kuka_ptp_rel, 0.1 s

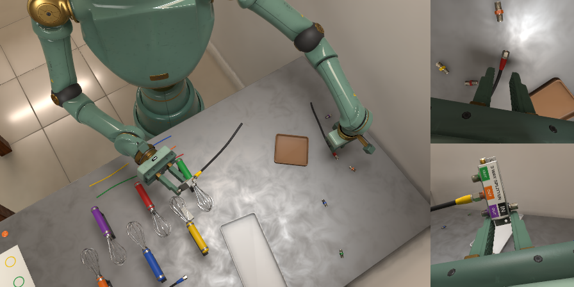R joints 18 14 -40 101 5 -17 12, 528 13 224, 80 61 -2, 60 -78 19, 25. L joints 27 49 -14 66 83 -105 41, 432 543 58, 0 1 -100, 29 -96 -1, 24. Torso joints 404. Base. Camera 896 43 1337, -40 7 -92, 19 98 0

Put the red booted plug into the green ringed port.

R: PTP_REL {A1 -0.05, A2 0.00, A3 0.01, A4 0.08, A5 -0.02, A6 -0.03, A7 -0.01}
R: GRIP(0.0)
L: PTP_REL {A1 1.17, A2 -1.04, A3 -0.49, A4 -2.80, A5 -1.47, A6 1.65, A7 -2.38}
L: GRIP(23.0)
